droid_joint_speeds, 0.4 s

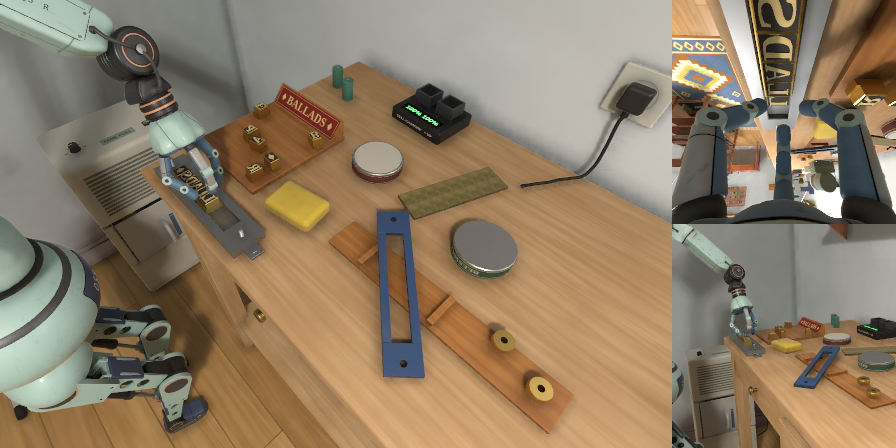R joints 3 0 127 -37 44 44, 363 -127 1049, 11 -43 -90, 92 -29 25, 34, tips 0 -30 146, 23 15 147, -15 8 143. Torso joints 277. Base. Camera 270 -696 1577, 36 52 -78, 82 -57 0

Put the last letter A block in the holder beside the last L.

[0.11, 0.06, -0.43, 1.09, -0.17, -0.49, 0.72, 0.000, 0.000, 0.000, 0.001, -0.002, 0.000, -0.009, 0.007, 0.004, 0.000, 0.000, 0.000, 0.000]
